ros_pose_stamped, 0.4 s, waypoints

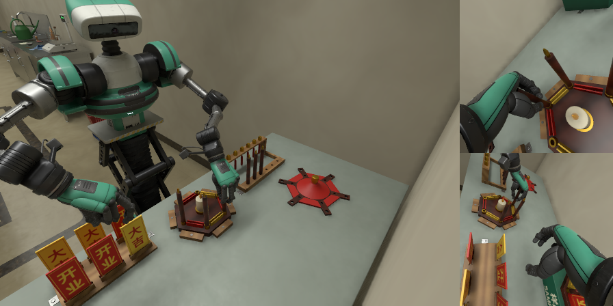R 537 -322 241, 0 1 -100, 56 83 1, 52, tips 15 13 124, 24 80 125, 6 81 125, -10 40 66, -22 39 59. L 579 14 95, 3 -1 -100, -98 22 -3, 6, tips 15 -35 124, 23 -55 124, 6 -58 125, -10 -43 56, -22 -42 51. Base. Camera 1018 -415 689, -57 61 -55, 73 68 -1
right_pose: {position: {x: 0.5374, y: -0.3216, z: 0.2411}, orientation: {x: -0.295, y: -0.955, z: -0.005, w: 0.002}}
right_gripper: {position: 0.0522}
right_thumb: {thumb_x: 0.0147, thumb_y: 0.0132, thumb_z: 0.1243}
right_index: {index_x: 0.0242, index_y: 0.0802, index_z: 0.1251}
right_middle: {middle_x: 0.0063, middle_y: 0.0805, middle_z: 0.1250}
right_ring: {ring_x: -0.0099, ring_y: 0.0403, ring_z: 0.0658}
right_little: {little_x: -0.0217, little_y: 0.0391, little_z: 0.0591}
left_pose: {position: {x: 0.5792, y: 0.0141, z: 0.0953}, orientation: {x: -0.625, y: 0.781, z: -0.015, w: 0.008}}
left_gripper: {position: 0.0062}
left_thumb: {thumb_x: 0.0150, thumb_y: -0.0349, thumb_z: 0.1242}
left_index: {index_x: 0.0230, index_y: -0.0545, index_z: 0.1244}
left_middle: {middle_x: 0.0058, middle_y: -0.0579, middle_z: 0.1247}
left_ring: {ring_x: -0.0104, ring_y: -0.0431, ring_z: 0.0556}
left_little: {little_x: -0.0219, little_y: -0.0418, little_z: 0.0508}
base: {forward: 0.0000, left: 0.0000, turn_left: 0.000}

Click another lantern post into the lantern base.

right_pose: {position: {x: 0.5405, y: -0.3220, z: 0.2398}, orientation: {x: -0.295, y: -0.955, z: -0.005, w: 0.004}}
right_thumb: {thumb_x: 0.0151, thumb_y: 0.0127, thumb_z: 0.1242}
right_middle: {middle_x: 0.0063, middle_y: 0.0806, middle_z: 0.1249}
right_ring: {ring_x: -0.0099, ring_y: 0.0405, ring_z: 0.0653}
right_little: {little_x: -0.0214, little_y: 0.0391, little_z: 0.0586}
left_pose: {position: {x: 0.5782, y: 0.0152, z: 0.0982}, orientation: {x: -0.625, y: 0.781, z: -0.007, w: 0.005}}
left_gripper: {position: 0.0000}
left_thumb: {thumb_x: 0.0173, thumb_y: -0.0547, thumb_z: 0.1171}
left_index: {index_x: 0.0214, index_y: -0.0468, index_z: 0.1214}
left_middle: {middle_x: 0.0057, middle_y: -0.0496, middle_z: 0.1216}
left_ring: {ring_x: -0.0107, ring_y: -0.0435, ring_z: 0.0553}
left_little: {little_x: -0.0215, little_y: -0.0418, little_z: 0.0508}
base: {forward: 0.0002, left: 0.0001, turn_left: 0.000}
